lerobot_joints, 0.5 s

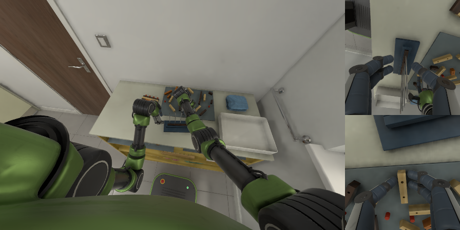R joints -29 41 50 -38 -105 -72, 631 4 30, 0 0 -100, -10 99 0, 20, tips 0 -19 145, 12 18 147, -12 18 147. L joints -1 -2 134 2 -89 -158, 471 172 157, 7 -27 -96, 97 24 0, 35, tips 0 27 146, 12 -25 146, -12 -25 146. Torso joints 678. Base. Camera 103 16 800, 53 11 -84, 21 -98 0
{"right_j1.pos": -28.6, "right_j2.pos": 40.6, "right_j3.pos": 49.8, "right_j4.pos": -37.9, "right_j5.pos": -104.6, "right_j6.pos": -72.2, "right_grip.pos": 15, "right_thumb_x.pos": 0.0, "right_thumb_y.pos": -18.5, "right_thumb_z.pos": 145.4, "right_index_x.pos": 11.5, "right_index_y.pos": 18.1, "right_index_z.pos": 146.5, "right_middle_x.pos": -11.5, "right_middle_y.pos": 18.1, "right_middle_z.pos": 146.5, "left_j1.pos": -1.3, "left_j2.pos": -2.3, "left_j3.pos": 133.9, "left_j4.pos": 2.0, "left_j5.pos": -88.7, "left_j6.pos": -158.3, "left_grip.pos": 28, "left_thumb_x.pos": 0.0, "left_thumb_y.pos": 26.7, "left_thumb_z.pos": 145.6, "left_index_x.pos": 11.5, "left_index_y.pos": -25.4, "left_index_z.pos": 146.2, "left_middle_x.pos": -11.5, "left_middle_y.pos": -25.4, "left_middle_z.pos": 146.2, "t1.pos": 677.9, "forward.pos": 0.0, "left.pos": 0.0, "turn_left.pos": 0.0}

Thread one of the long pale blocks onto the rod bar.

{"right_j1.pos": -28.6, "right_j2.pos": 40.7, "right_j3.pos": 49.1, "right_j4.pos": -37.8, "right_j5.pos": -104.0, "right_j6.pos": -71.8, "right_grip.pos": 0, "right_thumb_x.pos": 0.0, "right_thumb_y.pos": -10.5, "right_thumb_z.pos": 143.1, "right_index_x.pos": 11.5, "right_index_y.pos": 12.7, "right_index_z.pos": 145.9, "right_middle_x.pos": -11.5, "right_middle_y.pos": 12.6, "right_middle_z.pos": 145.8, "left_j1.pos": -1.3, "left_j2.pos": -2.3, "left_j3.pos": 133.8, "left_j4.pos": 2.0, "left_j5.pos": -88.7, "left_j6.pos": -158.3, "left_grip.pos": 28, "left_thumb_x.pos": 0.0, "left_thumb_y.pos": 26.1, "left_thumb_z.pos": 146.1, "left_index_x.pos": 11.5, "left_index_y.pos": -25.8, "left_index_z.pos": 146.2, "left_middle_x.pos": -11.5, "left_middle_y.pos": -25.8, "left_middle_z.pos": 146.2, "t1.pos": 677.9, "forward.pos": 0.0, "left.pos": 0.0, "turn_left.pos": 0.0}
